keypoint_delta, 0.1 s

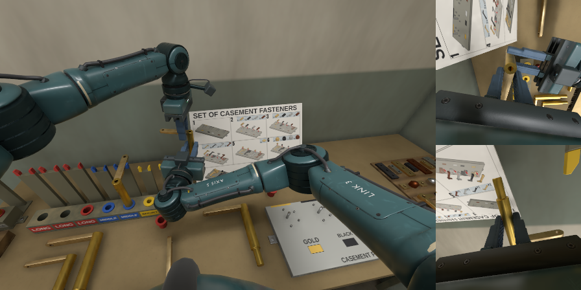R -84 363 434, 10 2 100, -100 1 10, 18. L -103 318 439, 1 100 -2, -10 -2 -99, 19. Base. Camera 572, 0 64 77, 100 0 0

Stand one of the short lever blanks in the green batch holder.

R499500499483499503519498499 L500500500502500519498500481
